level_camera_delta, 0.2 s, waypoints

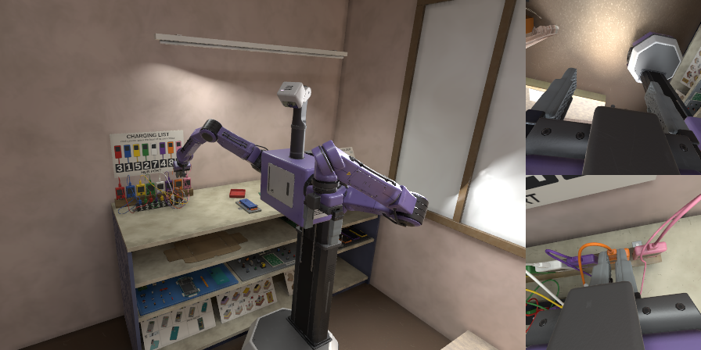R -496 601 1839, -34 77 55, 86 1 52, 11. L 173 403 776, 0 100 0, -51 0 86, 94. Base. Camera 753, 1 30 95, 100 -4 0

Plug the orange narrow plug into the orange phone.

R498503502500500500489 L501500500 B500500500
